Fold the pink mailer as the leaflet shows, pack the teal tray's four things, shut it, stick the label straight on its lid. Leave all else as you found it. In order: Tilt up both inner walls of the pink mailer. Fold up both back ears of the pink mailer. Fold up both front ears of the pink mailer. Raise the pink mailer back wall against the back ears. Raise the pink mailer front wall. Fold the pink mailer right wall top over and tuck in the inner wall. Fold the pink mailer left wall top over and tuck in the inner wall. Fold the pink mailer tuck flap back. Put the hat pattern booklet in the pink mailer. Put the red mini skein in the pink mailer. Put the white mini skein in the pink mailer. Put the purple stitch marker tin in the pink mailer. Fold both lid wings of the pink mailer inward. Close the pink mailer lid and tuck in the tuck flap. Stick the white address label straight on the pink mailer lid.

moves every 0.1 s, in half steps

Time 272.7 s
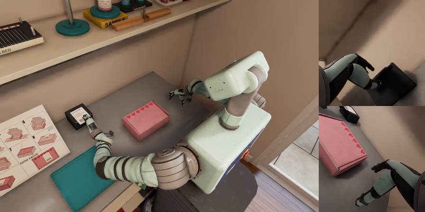C547 R551722468501600500418500557081t512490603i518587605m504589605e642696445 L419734429437547562534588467019t513483605i513439605m505463562e470690337

L500496497
hold
hold
hold
Lt500499500i500501500
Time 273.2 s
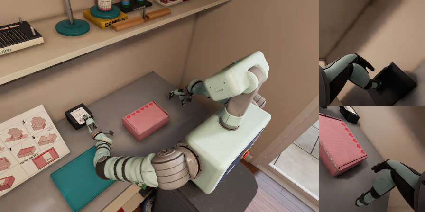C547 R551722468501600500418500557081t512490603i518587605m504589605e641696445 L419734429437547562534588467019t513483605i513439605m505463562e470690337

Lt500495500i500505500
hold
Lt500495500i500505500
Lt500495500i500506500
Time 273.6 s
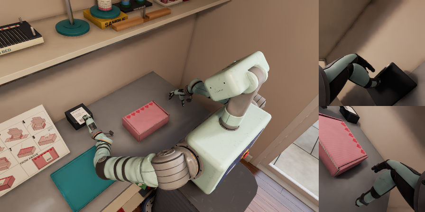C547 R551721468501600500418500557081t512490603i518587605m504589605e642696445 L419734429437547562534588467012t513478605i513443606m505463562e470690337

Lt500496500i500505500
Lt500496500i500506500
Lt499495500i500506500
Li500506500
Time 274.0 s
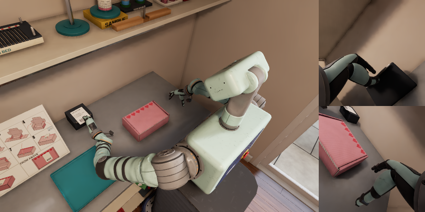C547 R551721468501600500418500557081t512490603i518587605m504589605e642696445 L419734429437547562534588467003t513473605i513451606m505463562e470690337

Lt500495500i501506500
Lt500495500i501506499
Lt500495500i501505499
Lt500495500
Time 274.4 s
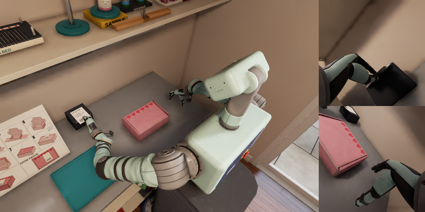C547 R551721468501600500418500557081t512490603i518587605m504589605e642696445 L419734429437547562534588467000t513468605i514456606m505463562e470690337

Lt500497499i500503499
Lt501494497i501507497m500500498
L501492499t501493497i502510497m500500497
L500484500
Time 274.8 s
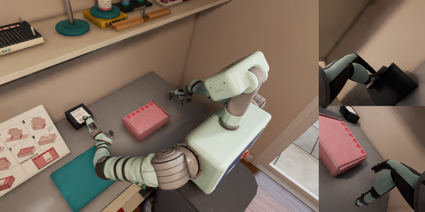C547 R551722468501600500418500557081t512490603i518587605m504589605e642696445 L418733429437547562534588467000t513467604i515457606m505463560e470690337

L500474500t501493498m500500497
L497462503
L497448503i500507497m501500497
L499436501e471468481
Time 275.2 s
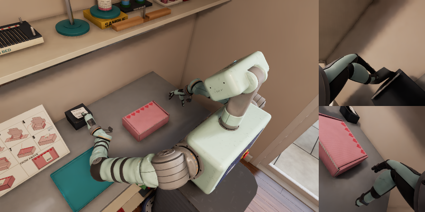C547 R551721468501600500418500557081t512490603i518587605m504589605e642696445 L418727430437547562534588467000t513467604i515459605m505463558e466687334

L505428494e467464471
L512422487t501492497i501505498m500500497e470466461
L512438487e479474470
L505470491
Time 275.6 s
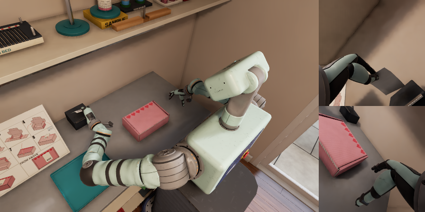C547 R551721468501600500418500557081t512490603i518587605m504589605e642696445 L419712428437548561534588467000t513468604i515460605m506463555e460680327

hold
Lm500499499
hold
hold
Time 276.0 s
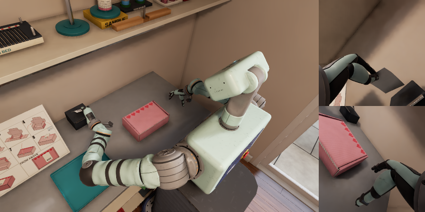C547 R551722468501600500418500557081t512490603i518587605m504589605e641696445 L419712428437547562534588467000t513468604i515460605m506462553e460679326

hold
hold
hold
hold
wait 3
